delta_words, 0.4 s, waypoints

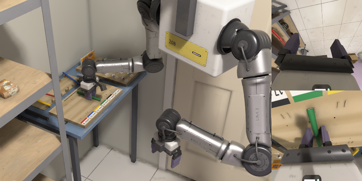R -222 1071 1494, 0 100 1, -48 0 -88, 28. L 132 971 960, 0 100 0, 66 0 -75, 94. Base. Camera 1903, 1 57 82, 100 -2 0

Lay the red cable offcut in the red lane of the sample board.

R left 4 up 14 away 1 tipaway 0 L right 0 B500500500
